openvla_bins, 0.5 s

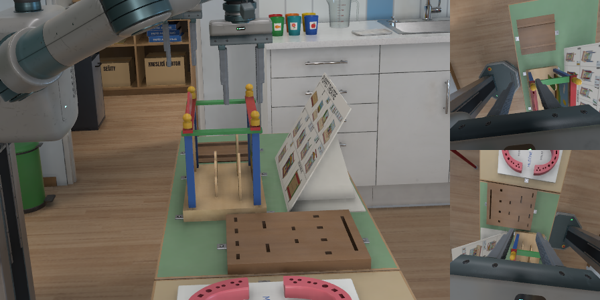R 39 -113 1473, 4 95 31, -100 5 0, 60. L -121 -247 1909, 4 95 31, 100 -5 0, 58. Base. Camera 660, -4 -95 -31

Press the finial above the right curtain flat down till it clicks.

128 128 129 128 128 128 119 123 110 178 128 128 128 115 128 128 128
